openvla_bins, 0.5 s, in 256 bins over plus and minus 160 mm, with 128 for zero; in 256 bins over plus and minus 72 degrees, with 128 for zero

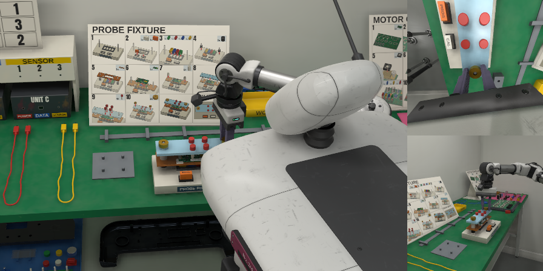R 61 12 1830, -3 80 59, -32 -57 75, 26. Camera 1205, 3 -80 -60

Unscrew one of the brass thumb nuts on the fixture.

128 128 128 129 104 110 55
